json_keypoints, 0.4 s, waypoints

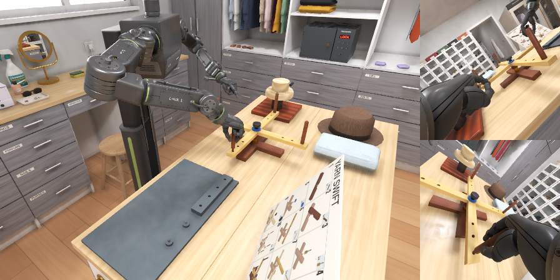R 434 -316 146, 5 6 -100, 85 51 8, 10, tips 13 28 104, 20 50 105, 6 51 106, -8 34 52, -17 34 47. L 377 141 112, 29 -35 -89, -75 49 -44, 0, tips 28 -66 79, 24 -92 102, 4 -33 54, -8 -32 49, -18 -32 46. Base. Camera 499 -1090 629, -16 83 -54, 98 18 -1
{"right": {"points": [427.1, -322.9, 265.4, 420.9, -323.7, 144.6, 446.3, -308.3, 146.9], "thumb": [13.1, 28.0, 104.4], "index": [20.3, 49.6, 105.4], "middle": [5.6, 51.3, 105.7], "ring": [-8.1, 34.5, 52.2], "little": [-17.4, 33.8, 47.1]}, "left": {"points": [342.0, 183.4, 218.3, 369.5, 146.1, 107.2, 384.5, 136.3, 116.0], "thumb": [28.0, -65.6, 79.2], "index": [24.2, -92.3, 101.8], "middle": [4.4, -33.3, 54.1], "ring": [-8.1, -31.6, 49.3], "little": [-18.4, -31.6, 45.6]}, "base": [0.0, 0.0, 0.000]}

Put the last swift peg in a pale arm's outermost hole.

{"right": {"points": [427.9, -322.9, 260.6, 425.9, -321.2, 140.3, 442.9, -310.9, 141.8], "thumb": [13.0, 31.1, 103.6], "index": [20.1, 48.5, 105.2], "middle": [5.5, 49.7, 105.1], "ring": [-8.1, 34.7, 52.1], "little": [-17.1, 33.8, 47.0]}, "left": {"points": [341.9, 183.1, 218.3, 369.4, 145.9, 107.2, 384.4, 136.0, 116.0], "thumb": [28.0, -65.5, 79.2], "index": [24.0, -92.6, 102.2], "middle": [4.4, -33.3, 54.0], "ring": [-8.2, -31.8, 49.6], "little": [-18.3, -31.6, 45.5]}}
